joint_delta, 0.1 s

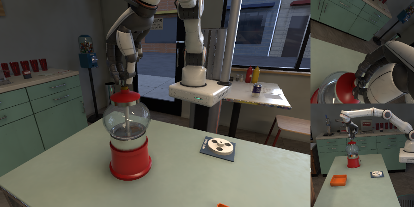R joints -21 44 48 -83 135 67, 700 108 329, 0 0 -100, -18 -98 0, 21, tips 22 46 176, 34 89 178, 8 88 177, -14 57 88, -30 57 79. Torso joints 589. Base. Camera 1019 505 450, -70 -61 -38, -65 76 -1

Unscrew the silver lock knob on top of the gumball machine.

R495437602573350524485t502531488i497484495m500486495r500501496l500501497
